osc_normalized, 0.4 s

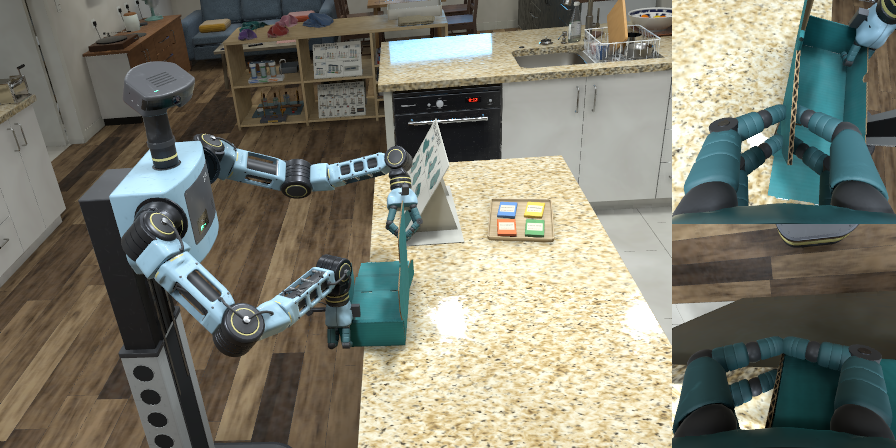R 439 -114 910, 2 -11 -99, 5 99 -11, 0, tips 19 -6 107, 19 5 107, -19 17 107, -19 -9 108. L 607 148 1076, 3 -64 -76, -99 -13 6, 0, tips 19 9 127, 19 -4 124, -19 -6 126, -19 6 126. Base. Camera 631 -1441 1969, -12 88 -46, 99 8 -10

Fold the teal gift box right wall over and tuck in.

[0.000, 0.000, 0.000, 0.000, 0.000, 0.000, 1.00, 0.000, -0.051, 0.033, 0.000, 0.066, 0.048, 0.000, 0.061, 0.049, 0.000, -0.054, 0.050, 0.000, 0.000, 0.000, 0.000, 0.000, 0.000, 1.00, 0.000, 0.000, 0.000, 0.000, 0.000, 0.000, 0.000, 0.000, 0.000, 0.000, 0.000, 0.000, 0.000, 0.000, 0.000]
